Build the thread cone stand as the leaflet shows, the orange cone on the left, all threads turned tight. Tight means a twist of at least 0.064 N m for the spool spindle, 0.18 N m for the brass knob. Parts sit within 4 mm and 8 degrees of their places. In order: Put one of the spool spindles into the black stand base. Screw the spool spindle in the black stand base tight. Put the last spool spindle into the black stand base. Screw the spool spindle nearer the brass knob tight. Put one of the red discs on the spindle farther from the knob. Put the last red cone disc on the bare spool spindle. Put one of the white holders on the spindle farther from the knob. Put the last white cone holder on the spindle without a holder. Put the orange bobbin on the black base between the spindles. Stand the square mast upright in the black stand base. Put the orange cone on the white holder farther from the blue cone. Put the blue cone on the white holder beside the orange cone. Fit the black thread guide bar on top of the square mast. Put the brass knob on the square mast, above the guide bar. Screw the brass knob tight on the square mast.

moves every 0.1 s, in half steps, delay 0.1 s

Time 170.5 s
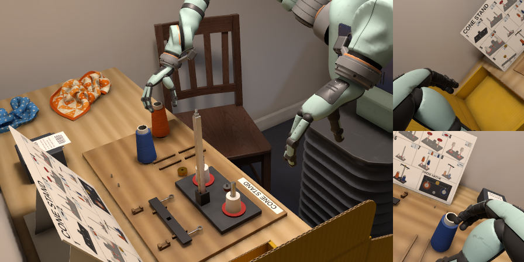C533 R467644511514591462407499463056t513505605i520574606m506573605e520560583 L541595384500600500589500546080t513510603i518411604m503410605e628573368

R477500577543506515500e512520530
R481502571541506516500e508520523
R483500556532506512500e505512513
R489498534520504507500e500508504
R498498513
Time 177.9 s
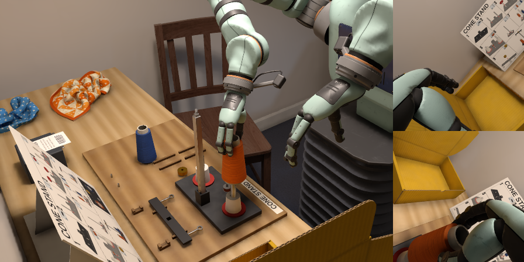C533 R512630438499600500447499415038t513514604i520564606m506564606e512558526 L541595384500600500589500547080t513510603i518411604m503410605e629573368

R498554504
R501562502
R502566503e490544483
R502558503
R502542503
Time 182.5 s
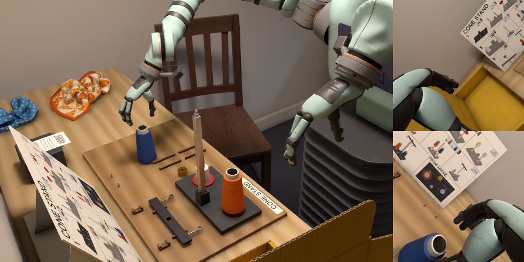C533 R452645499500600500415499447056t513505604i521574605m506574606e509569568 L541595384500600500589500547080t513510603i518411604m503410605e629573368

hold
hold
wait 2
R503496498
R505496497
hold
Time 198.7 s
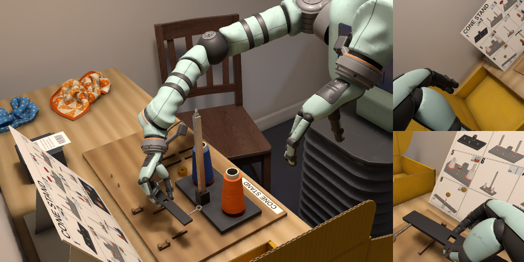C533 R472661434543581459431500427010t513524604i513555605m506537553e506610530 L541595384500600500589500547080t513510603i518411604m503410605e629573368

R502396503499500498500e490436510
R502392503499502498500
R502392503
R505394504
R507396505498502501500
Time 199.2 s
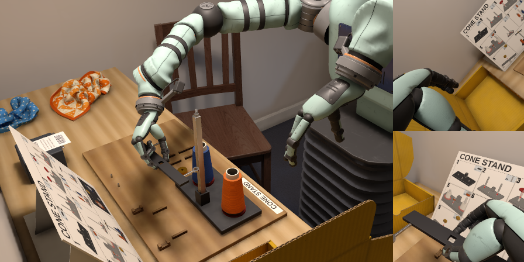C533 R472636434542581459430500428010t513524604i513555605m506537553e503591535 L541595384500600500589500546080t513510603i518411604m503410605e629573368

R522402510
R539408519498504501500e507432533
R553424528498504501500e509434541
R558444529497504499500e511446544
R549462525e511462531
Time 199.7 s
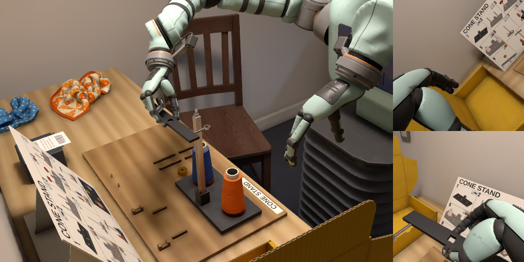C533 R481610438540580456428498431010t513524604i513555605m506537553e504573543 L541595384500600500589500547080t513510603i518411604m503410605e629573368

R536472519
R520486511500500500500
hold
hold
hold
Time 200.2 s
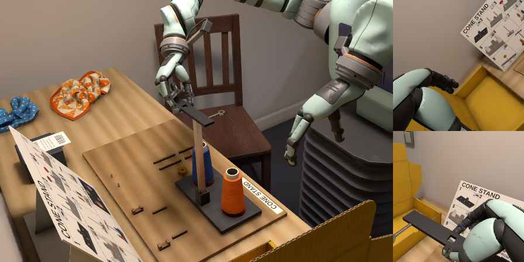C533 R487605441540580455427497432010t513524604i513555605m506537553e507566549 L541595384500600500589500546080t513510603i518411604m503410605e629573368

R515498514500502500500
R527502526499504498500
R529504530
R524504526500502500500
R515504514
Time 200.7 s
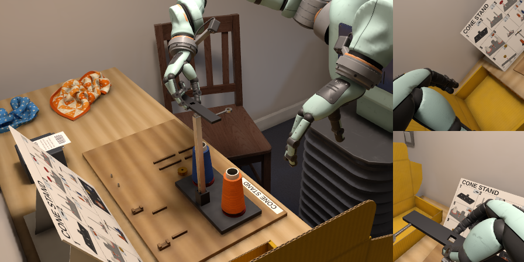C533 R492607446539579453426497433010t513524604i513555605m506537553e508564554 L541595384500600500589500547080t513510603i518411604m503410605e629573368

R506508506
R501510502
R501510502
R503510501
R504510502
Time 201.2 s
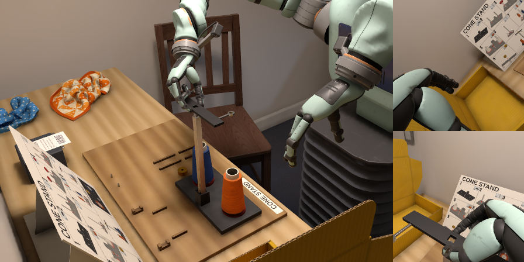C533 R493610447539580454425498433010t513524604i513555605m506537553e508564555 L541595384500600500589500547080t513510603i518411604m503410605e629573368

R502510503
R501510502
hold
hold
R504498502
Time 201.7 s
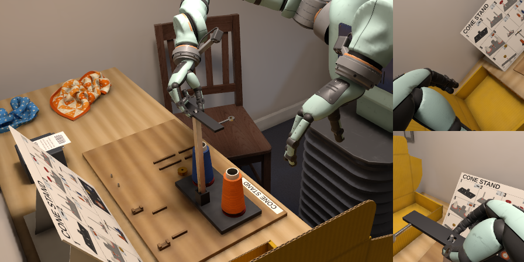C533 R493612447539580454425498433010t513524604i513555605m506537553e507565555 L541595384500600500589500547080t513510603i518411604m503410605e629573368

hold
hold
R501500502
R501502502
R501502502
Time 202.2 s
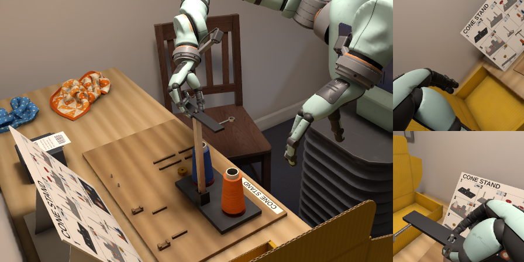C533 R493613447539580453425498433010t513524604i513555605m506537553e507565555 L541595384500600500589500547080t513510603i518411604m503410605e629573368

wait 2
R504496502
Rt501511497i502488496
Rt500504499i501496499
Rt500499500i500501500
Rt500499500i500501500
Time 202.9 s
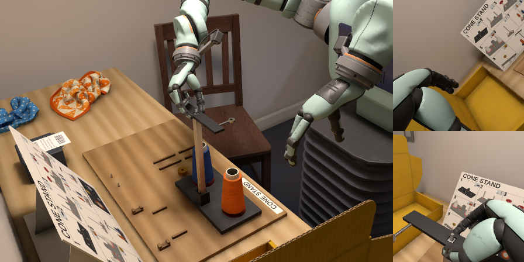C533 R493613447539580454425498433010t513524604i513555605m506537553e507565555 L541595384500600500589500547080t513510603i518411604m503410605e629573368

Rt500498500i500502500
Rt500498500i500502500
Rt500494500i500506500m500500501
Rt500490500i500509500m500499505
R501494502m500499506
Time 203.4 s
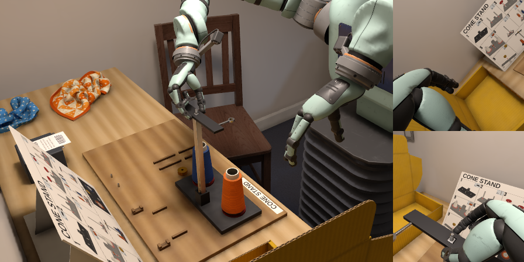C533 R493613447539580454425498433016t512520604i513559605m506538553e507565555 L541595384500600500589500547080t513510603i518411604m503410605e629573368

R501476502m500499506
R504458502m500500505
R504454502
R504460502
R503476501e503490494
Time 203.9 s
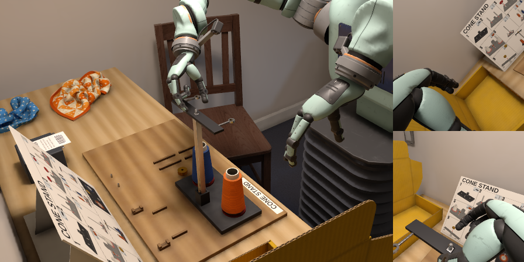C533 R493607447539580454425498433028t512511604i513567605m506536561e508563555 L541595384500600500589500547080t513510603i518411604m503410605e629573368

R501492502
R501496502
hold
hold
hold
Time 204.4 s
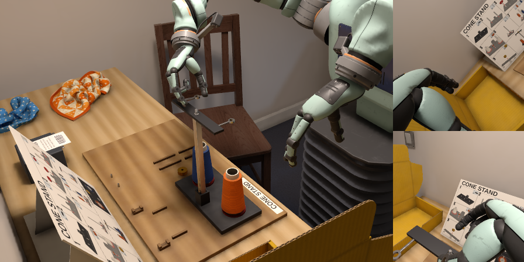C533 R493604447539580454425498433028t512511604i513567605m506536562e509561555 L541595384500600500589500547080t513510603i518411604m503410605e628573368

hold
R501500502
hold
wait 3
Rt500497501i501504501m499500504
Rt500491501i503510501m499504519
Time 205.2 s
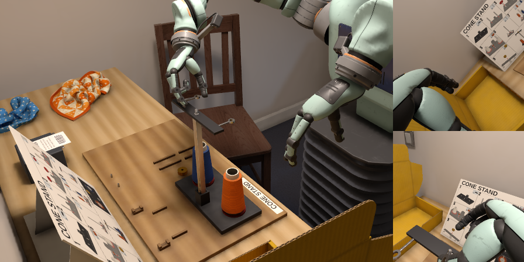C533 R493604447539580454425498433028t512511604i513567605m506536562e509562555 L541595384500600500589500547080t513510603i518411604m503410605e628573368

Rt500484500i504518500m498524537
Rt501482499i506517499m499544538
Rt501486498i505510499m500545525
Ri504505498m502534508
Rt500497499m502518500
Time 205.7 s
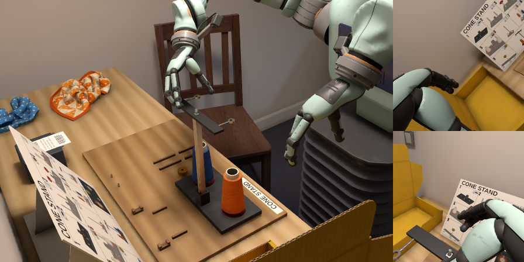C533 R493604447539580454425498433078t513491604i519587605m504578606e509562555 L541595384500600500589500547080t513510603i518411604m503410605e628573368

hold
Ri500503499
Rm500501500
hold
hold
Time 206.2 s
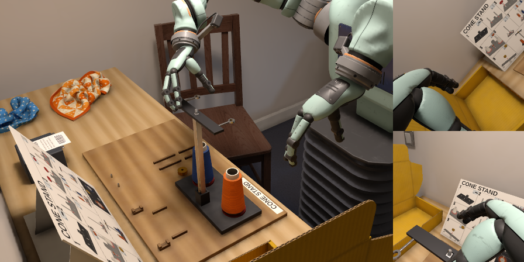C533 R493604447539580454425498433081t513490603i520588605m505590605e509562555 L541595384500600500589500547080t513510603i518411604m503410605e628573368

hold
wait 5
R493498527507500505500t500509501i500496501m500495500
R482502557514498513500t500515501i500490501m500489500
R475504577519498517500t500516501i500488500m500487500
R472506588523498519500t500513500m500487500
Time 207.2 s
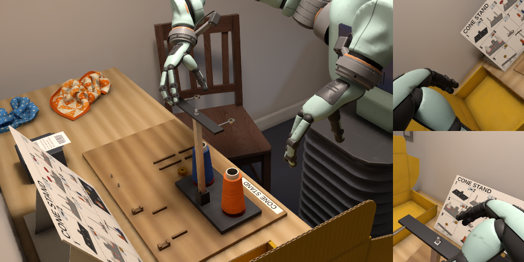C533 R489605455534585460426498433070t513500604i520581606m505583605e510561559 L541595384500600500589500546080t513510603i518411604m503410605e628573368

R469510591524496521500t500506500i500492499m500488500
R469518587525496520500i501500500m500499500
R475544569524498518500t500508500i500496500m500498500e509504527
R483568551522498518500t500503500m500498500e500508509
R491584528518498515500i500495500m500495500e492516498
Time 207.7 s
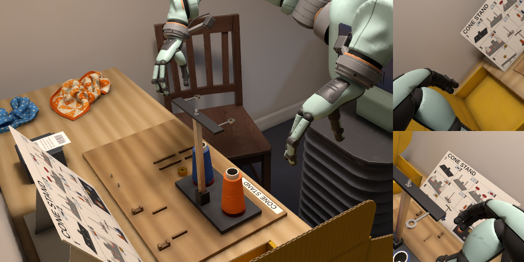C533 R481614477518596480428499431050t513511604i520573605m505573605e514561572 L541595384500600500589500547080t513510603i518411604m503410605e628573368

R499594510513498511500t500499500i500499500m500499500e483524482
R503596501509498508500t500507499i500496500m500498499
R503596498508500509500t500499500i500498500m500498500
R504596500509500508500t500504500i500497500m500497500
R504596500509498508500t500497500i500499500
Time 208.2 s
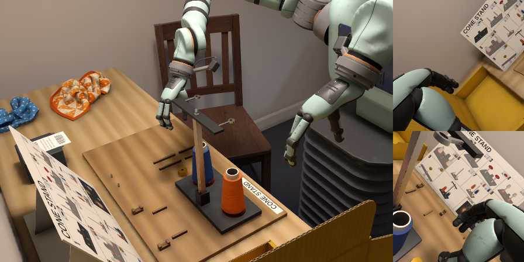C533 R479638480509599490429499430042t513514604i520568605m505569605e510568568 L541595384500600500589500547080t513510603i518411604m503410605e628573368

R503596501508498509500
R503592501508498509500t500497500
R502574499507500508500m500501500
R502554499506500506500e491534475
R503528501
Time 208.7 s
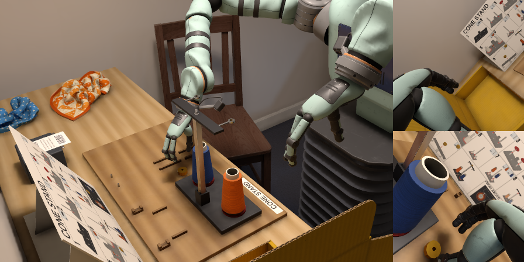C533 R480665480501600499430500429043t513511604i520568605m505567605e504583561 L541595384500600500589500547080t513510603i518411604m503410605e628573368

hold
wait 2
R501496502
hold
R501496502
hold
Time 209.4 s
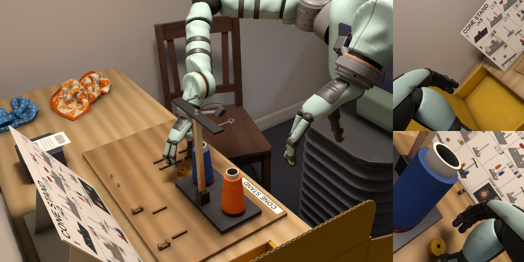C533 R479668480500600500430500429044t513511604i520568605m505568605e504585560 L541595384500600500589500547080t513510603i518411604m503410605e629573368

R501496502
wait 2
R500522500t500503500i500497500m500498500
R500544500t500504500i500495500m500495500
R500546500t500501500i500499500m500500501
R501536502t500505500i500498500m500498500
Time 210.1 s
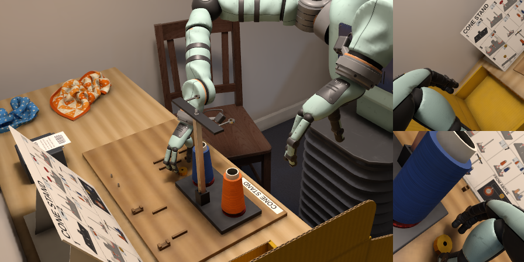C533 R479674479500600500430500428039t513514604i520564605m505565605e503589559 L541595384500600500589500547080t513510603i518411604m503410605e629573368

R501520502t500501500i500499500m500498500
Rt500503500i500498500m500498500
Rt500506499i500496499m500496499
Rt500501500i500499500m500499500
Rt500505500i500498500m500497500
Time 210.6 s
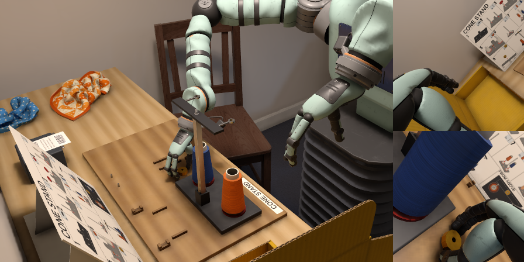C533 R479678479500600500430500429034t513517604i520563605m505563605e503593558 L541595384500600500589500547080t513510603i518411604m503410605e629573368

Rt500502501i500497501m500496501
Rt500503500i500496500
Rt500498500i500495500m500495500
Ri500495500m500494500
Ri500495500m500494500
Ri500495500m500495500
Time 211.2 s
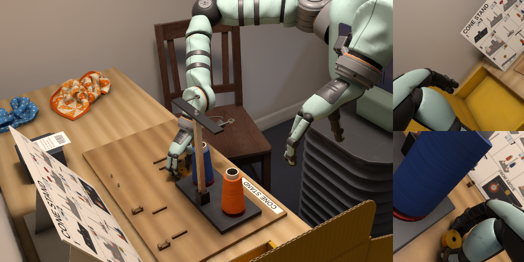C533 R479678479500600500430500429026t513519604i520558605m505557606e503593558 L541595384500600500589500547080t513510603i518411604m503410605e629573368

Ri500494500m500494500
Rt500502500i500499500m500499499
Rt500507499i500499499m500498499
Rt501512498i499498499m500498498
Rt501513498i499496499m500495498
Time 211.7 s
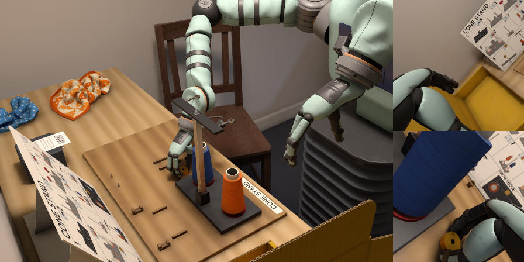C533 R479678480500600500430500429023t513518604i520553605m505552606e503593558 L541595384500600500589500547080t513510603i518411604m503410605e629573368

Ri499495499
Ri499493498m500493498
hold
hold
R503488501
R503476501
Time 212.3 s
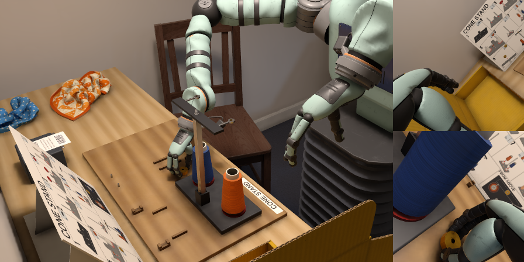C533 R479678479500600500430500429021t513519605i520553605m505552606e503593558 L541595384500600500589500547080t513510603i518411604m503410605e629573368

R501458502501496502500
R503440501500490500500
R503420501500484500500e506434503
R502404503500480500500
R501394502500480500500
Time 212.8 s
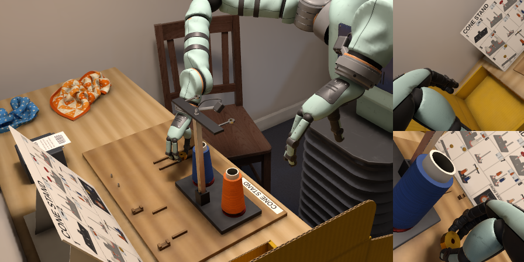C533 R479665479499600500435500424021t513519605i520553605m505552606e504582560 L541595384500600500589500547080t513510603i518411604m503410605e629573368

R503388501500478500500
R503388501502478499500
R503388501500478500500
R503386501500476500500
R501386502500476500500
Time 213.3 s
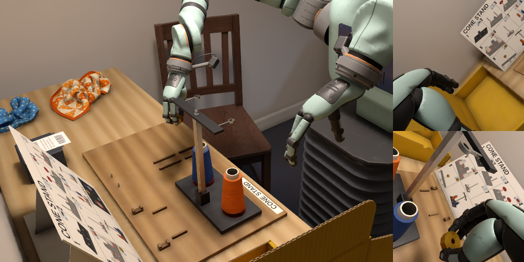C533 R479633480499600500454499411021t513519605i520553605m505552606e510564566 L541595384500600500589500547080t513510603i518411604m503410605e628573368

R501388502499476498500
R504392495499474498500
R511410475500462500500
R517434453500448500500t501512497i499495498e485496449
R520462438500440500500e475510429
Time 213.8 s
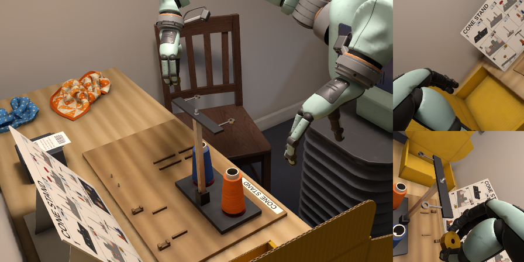C533 R481606476499600500483500401021t513519605i520553605m505552606e513560568 L541595384500600500589500547080t513510603i518411604m503410605e628573368

R524484429500436500500e469532417
R527494427500436500500e467550406
R528494429500438500500e473560396 Le497502499
R527494430498438501500e485558384
R524494433498440501500e500550375
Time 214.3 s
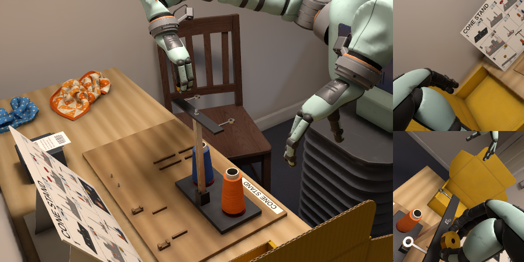C533 R487602456500600500542500409021t513519604i520553605m505552606e506569544 L541595384500600500589500547080t513510603i518411604m503410605e628573368

R520502447501450502500e513542389
R516506463501464502500e518526414
R509504483501480502500
hold
hold
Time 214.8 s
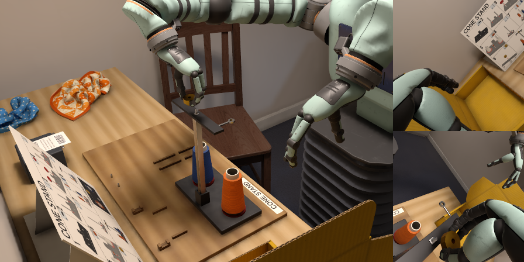C533 R491603444500600500571500430021t513519604i520553605m505552606e508577520 L541595384500600500589500547080t513510603i518411604m503410605e629573368

hold
hold
hold
R515504505
R523512508e491528517
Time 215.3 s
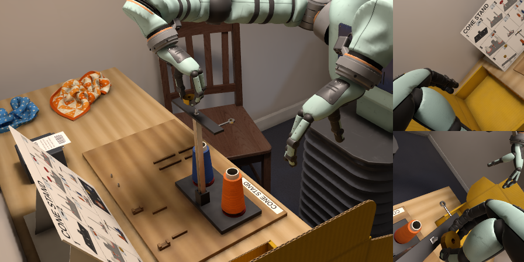C533 R491603445499600500571501430021t513519604i520553605m505552606e508577520 L541595384500600500589500547080t513510603i518411604m503410605e629573368

R517512509e492532507
R506510506e498522501
R502512503e500518496
R501512502e501520495
R502506503
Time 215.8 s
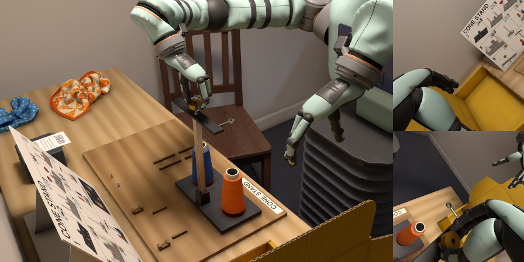C533 R493607446499600500571501430021t513519604i520553605m505552606e506583523 L541595384500600500589500547080t513510603i518411604m503410605e628573368

R502500503
hold
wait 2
Rt500512497i499495499
hold
hold
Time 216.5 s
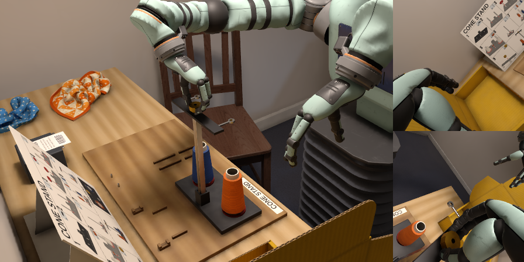C533 R493608445499600500571501430021t513519604i520553605m505552606e506584522 L541595384500600500589500547080t513510603i518411604m503410605e628573368

R503498505
hold
R502496503
hold
R502498503
R501502506
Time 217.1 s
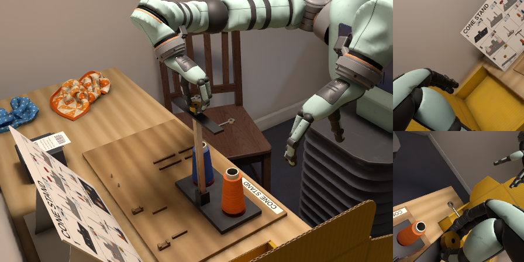C533 R494608446499600500571501430021t513519604i520553605m505552606e506584523 L541595384500600500589500547080t513510603i518411604m503410605e629573368

R500502507
hold
hold
hold
R502498503500544500500
R502498503500590500500
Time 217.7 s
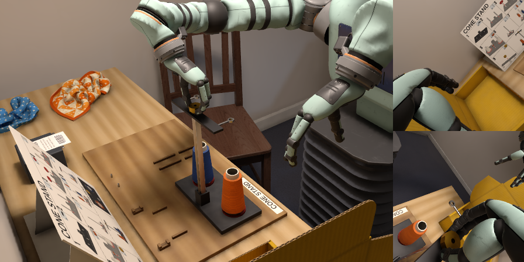C533 R493609446499600500571500430021t513519604i520553605m505552606e506585523 L541595384500600500589500547080t513510603i518411604m503410605e629573368

R501496506498606501500
R501498506497608499500
R502498503497606499500
R503498501500606500500
R503498501500606500500
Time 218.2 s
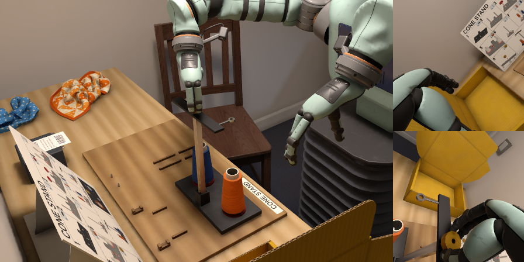C533 R493609447499600500485500401021t512519604i520553605m505552606e503579541 L541595384500600500589500547080t513510603i518411604m503410605e629573368

R501498502500606500500
R501498502498606501500
R501498502498608501500
R501498502500608500500
R501498502503608501500
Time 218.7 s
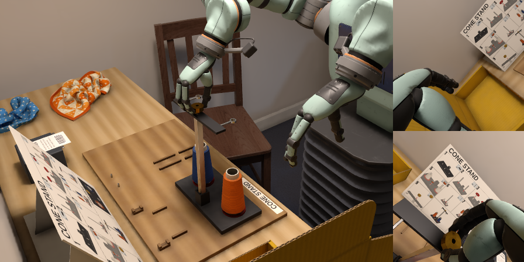C533 R493609446500600499408500460021t512519604i520553605m505552606e510561531 L541595384500600500589500547080t513510603i518411604m503410605e628573368

R502498503503608501500
R502498503501608502500
R502498503501608502500
R501498502500598500500t502509498i500497499m500495498
R503498501500560500500t501503500i500499500m500498500
